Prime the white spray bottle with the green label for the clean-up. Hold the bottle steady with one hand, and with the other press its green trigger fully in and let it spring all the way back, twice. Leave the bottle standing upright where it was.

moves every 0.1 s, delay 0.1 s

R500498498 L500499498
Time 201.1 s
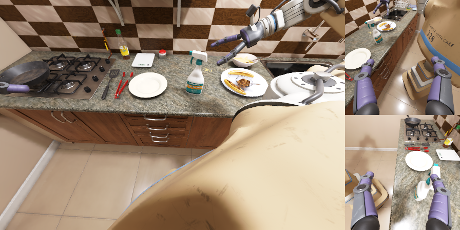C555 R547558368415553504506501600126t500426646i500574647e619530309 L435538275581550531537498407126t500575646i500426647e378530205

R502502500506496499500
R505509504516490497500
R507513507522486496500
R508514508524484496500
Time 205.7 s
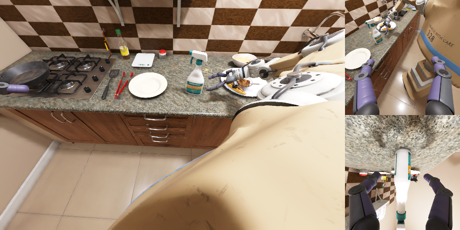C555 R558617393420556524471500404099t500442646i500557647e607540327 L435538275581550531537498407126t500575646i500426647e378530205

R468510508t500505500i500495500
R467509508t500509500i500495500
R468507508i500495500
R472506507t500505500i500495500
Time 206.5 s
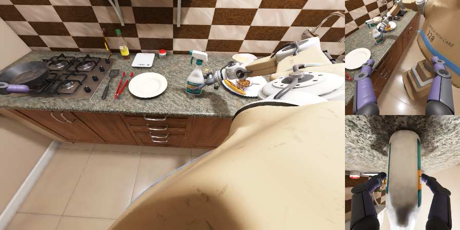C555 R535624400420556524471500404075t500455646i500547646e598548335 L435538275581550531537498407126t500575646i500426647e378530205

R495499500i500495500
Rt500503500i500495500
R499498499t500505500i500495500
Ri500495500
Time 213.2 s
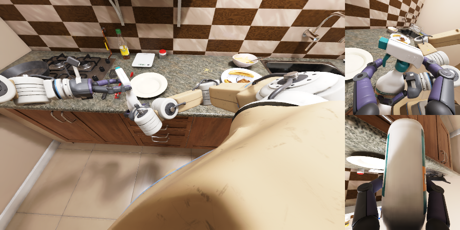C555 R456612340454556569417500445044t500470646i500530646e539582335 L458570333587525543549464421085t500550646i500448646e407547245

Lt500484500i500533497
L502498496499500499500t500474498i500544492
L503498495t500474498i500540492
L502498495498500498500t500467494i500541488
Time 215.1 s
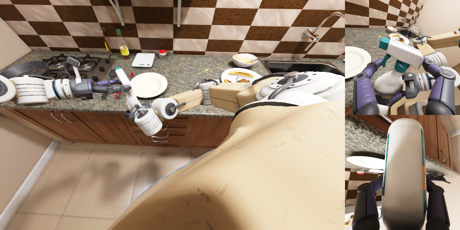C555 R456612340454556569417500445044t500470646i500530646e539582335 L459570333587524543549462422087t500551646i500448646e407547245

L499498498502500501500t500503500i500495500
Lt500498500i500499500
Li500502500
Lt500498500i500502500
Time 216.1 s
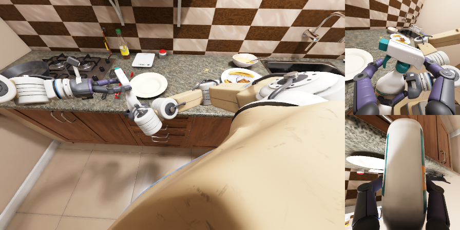C555 R456612340455556569417500445044t500470646i500530646e539582335 L458570333587524543549465420085t500551646i500449646e408547245

L501499496499499500500t500489501i500524499
L501499496498499499500t500477499i500539494
L502499495498500498500t500472497i500542491
R500498498499501499500 L502499495498500498500t500469495i500542489
L502498495498500498500t500467493i500540488
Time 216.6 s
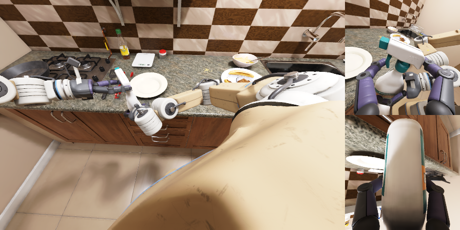C555 R456611340454556569417500445044t500470646i500530646e539582335 L459570333587524543549462421073t500548646i500459647e408547245

L501498495498500499500t500467493
Lt500468494i500540488
L501498497t500470495
hold
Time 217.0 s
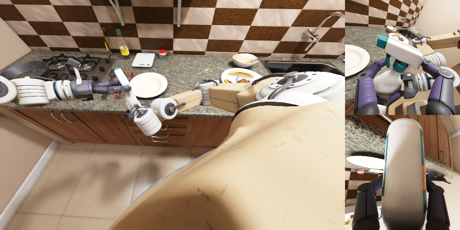C555 R456612340455556569416501445044t500470646i500530646e539582335 L459570332588523542548459423070t500545646i500458647e408547245

hold
Lt500485499i500523497
Lt500500499i500500501
L500497497t500502500i500498500
L500497498502500501500t500504500i500497500
L500498498503500502500t500508501i500495500
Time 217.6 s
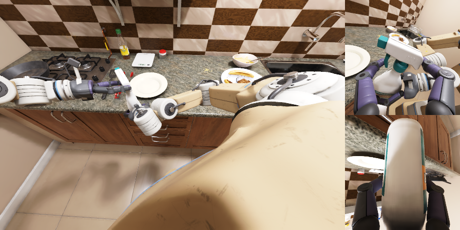C555 R456612340455556569416501445044t500470646i500530646e539583335 L459570332588524542548459423080t500548645i500451647e408547245

L500499498502500502500t500514500i500489500
L500499498502500501500t500515500i500489500
R500497498 L500498499502500501500t500506500i500491499
Li500498499
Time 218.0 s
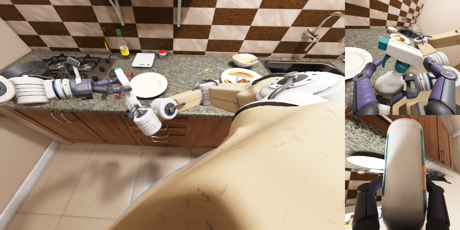C555 R456612340455556570416501445044t500470646i500530646e539582335 L458570333587524543549464421104t500561646i500441647e407547245

Lt500497500i500502500
Lt500498500
hold
hold
L493496493t500503500i500497500
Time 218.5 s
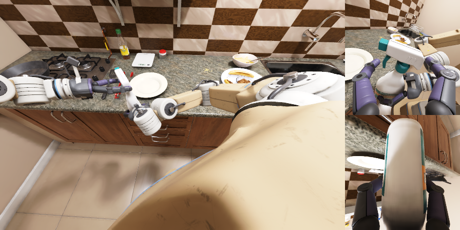C555 R456612340455556569416501445044t500470646i500530646e539583335 L458570333587524543550465421104t500561646i500440647e408547245

R501497499 L484494488i500497500
R506497502500498500500 L476492484
R513497507500496500500 L473490483
R520498514499494499500 L474490483
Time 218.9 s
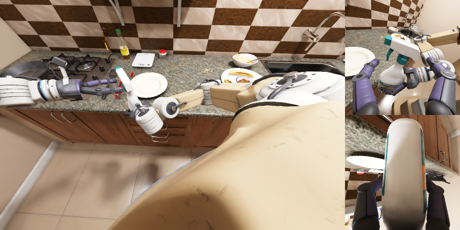C555 R458611341454556569417500444044t500470646i500530646e541582335 L450568330587524544550465421109t500563646i500437647e404546242

R525498518499493499500 L478492485
R532498523499491500500 L483493488
R536498526499490500500e557469515 L489495490
R539499528499489499500e559456514 L495497493
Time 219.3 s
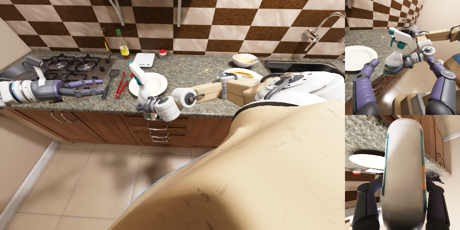C555 R469611350446557562424500435044t500470646i500530646e559578339 L441565325587524544550465421110t500563646i500437647e399543239

R541500530499489499500e562455504
R543503530499488500500e561461492
R542500530499488500500e552462487
R542498531499488499500e542463485
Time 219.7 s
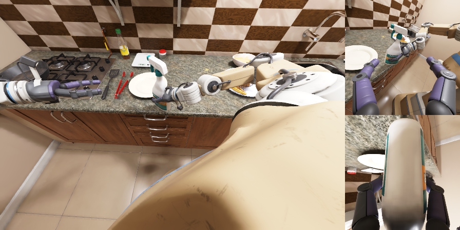C555 R485612363436557552437500422044t500470646i500530646e584560341 L440564324587524543550465421110t500563646i500437647e398542238

R540497530499488499500e532468485
R541497531499488500500e524473486 L500499497
R541497531499488500500
R540497531499488499500
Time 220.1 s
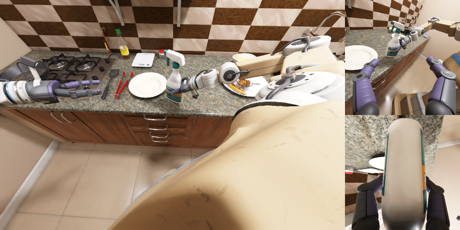C555 R502612376428558539452499413044t500470646i500530646e600546334 L439564324587524543550465421110t500563646i500437647e397542238

R541497531499488499500
R541496530499489499500
R538497528499490499500
R535500526500494499500
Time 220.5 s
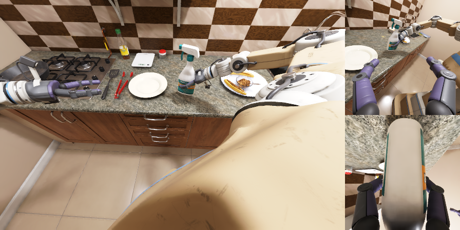C555 R520612390423559526467499406044t500470646i500530646e603541331 L439565324587524543550465421110t500563646i500437647e397542238

R530506522
R523514515
R515518509500500500500i500460482
R508519504
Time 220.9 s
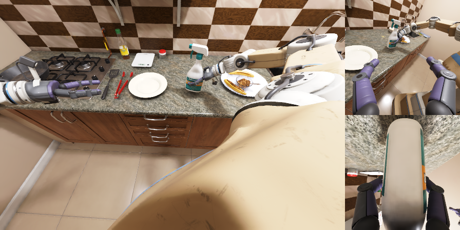C555 R531617399422559522471498404044t500470646i500530646e601544333 L439565324587524543550465421110t500563646i500437647e397542237

R503516501
R501512498
R501507498
hold
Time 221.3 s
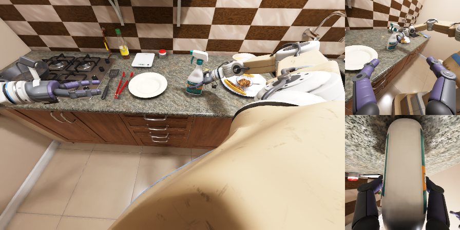C555 R532624400422558522471498404044t500470646i500530646e598549334 L439564324587524543550465421110t500563646i500437647e397542237

hold
R501501498499500499500
hold
hold
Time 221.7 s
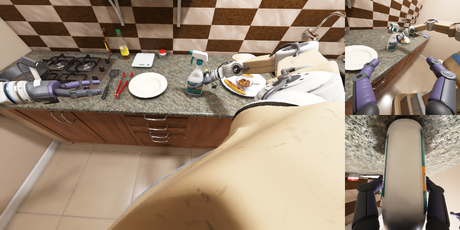C555 R533624401422559523471499404044t500470646i500530646e598550335 L439565324587524543550465421110t500563646i500437647e397542238

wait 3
L499499498
hold
L500498498
hold
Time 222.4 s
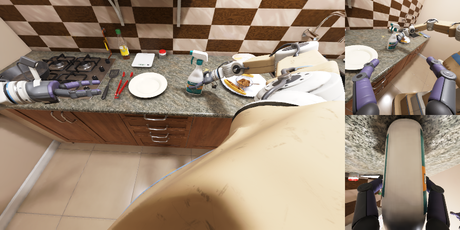C555 R533624401422559523471499404044t500470646i500530646e597550335 L439565324587524543550465421110t500563646i500437647e398542238

hold
R500502497500500500500t500514497i500478494
R501502497t500501500i500499500
Rt500498500i500502500
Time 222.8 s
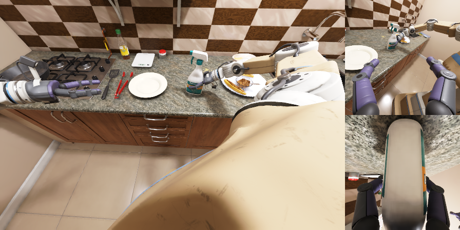C555 R533624401422558523471499404045t500469646i500531647e598550335 L439565325587524543550465421110t500563646i500437647e398542239

Rt500496500i500504500
R500502497t500490500i500510500
Rt500476499i500523499
Rt500476500i500524500
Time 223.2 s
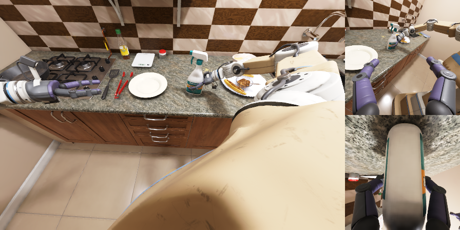C555 R533625400422559523471499404059t500462646i500538647e598550335 L439565324587524543550465421110t500563646i500437647e398542238

Rt500484500i500517500
hold
R501498498
R506497497
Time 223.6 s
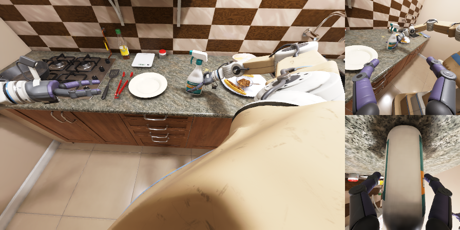C555 R533625400422559522471498404099t500442646i500558647e598550335 L439564324587524543550465421110t500563646i500437647e398542238

R513495494
R522492491
R529490489
R536487487
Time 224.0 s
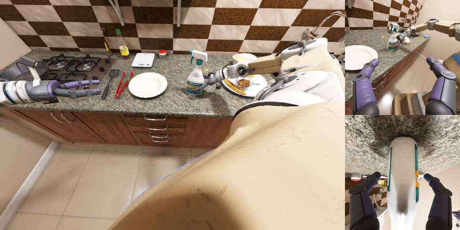C555 R540624398422559523471499404099t500442646i500558647e600547333 L439564324587524543550465421110t500563646i500437647e398542238

R540485486
R542482486
R539479486
R533479488
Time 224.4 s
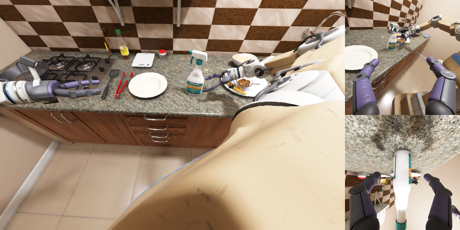C555 R557617393423559523471499404099t500442646i500558647e606539328 L439564324587524543550465421110t500563646i500437647e397542238

R527482490
R521485492
R516488494
R509492496
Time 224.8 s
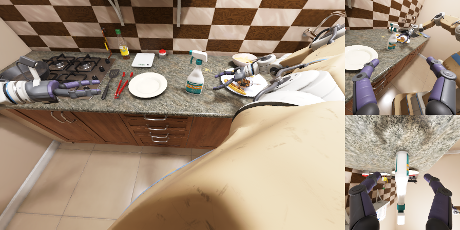C555 R568611389422559523471499404099t500442646i500558647e609533325 L439565324587524543550465421110t500563646i500437647e397542238

hold
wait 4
R499498498
hold
R499497499
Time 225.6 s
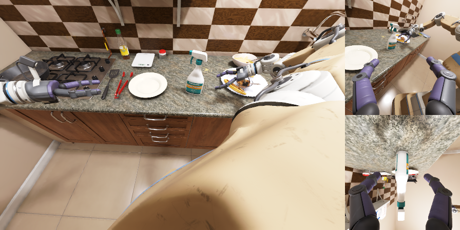C555 R569610389422559522471498404099t500442646i500558647e609532324 L439564324587524543550465421110t500563646i500437647e397542238

hold
hold
R500499498
hold
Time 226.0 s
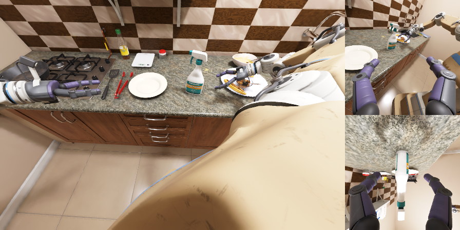C555 R569609389422559522471499404099t500442646i500558647e609532324 L439565324587524543550465421110t500563646i500437647e397542238

hold
hold
hold
hold
